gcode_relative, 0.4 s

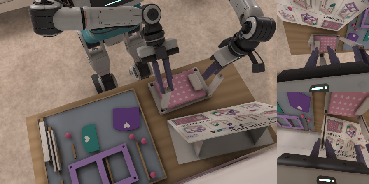R 563 23 242, 71 -5 -70, 9 100 2, 21. L 575 197 245, -11 -16 -98, 12 -98 15, 39. Base. Camera 823 -192 963, -37 15 -92, 41 91 -1

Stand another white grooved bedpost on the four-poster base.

T1 G91 G1 X1.0 Y3.1 Z-11.8 A-0.8 B-0.1 C0.9 S0.0
